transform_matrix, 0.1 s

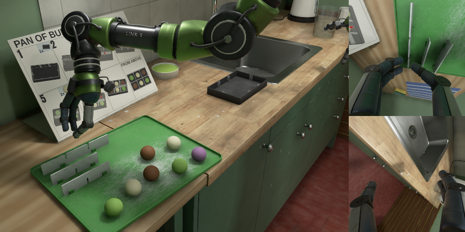R 506 -302 128, 63 -11 -77, 76 -13 64, 126, tips 0 -75 146, 12 74 147, -12 74 147. L 378 707 97, 3 37 -93, -95 -27 -14, 15, tips 0 17 145, 12 -15 147, -12 -15 147. Base. Camera -366 783 540, 78 -37 -50, -43 -90 -1
right matrix: 0.174 0.755 0.632 0.506 0.985 -0.135 -0.110 -0.302 0.002 0.642 -0.767 0.128; gripper: 0.126; thumb: 0.000 -0.075 0.146; index: 0.012 0.074 0.147; middle: -0.012 0.074 0.147
left matrix: 0.307 -0.951 0.034 0.378 -0.886 -0.273 0.375 0.707 -0.347 -0.145 -0.927 0.097; gripper: 0.015; thumb: 0.000 0.017 0.145; index: 0.012 -0.015 0.147; middle: -0.012 -0.015 0.147
base: 0.000 0.000 0.000

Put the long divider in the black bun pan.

right matrix: 0.173 0.756 0.631 0.508 0.985 -0.132 -0.112 -0.299 -0.002 0.641 -0.768 0.128
left matrix: 0.307 -0.951 0.033 0.379 -0.887 -0.274 0.371 0.710 -0.344 -0.143 -0.928 0.095; gripper: 0.016; index: 0.012 -0.016 0.146; middle: -0.012 -0.016 0.146
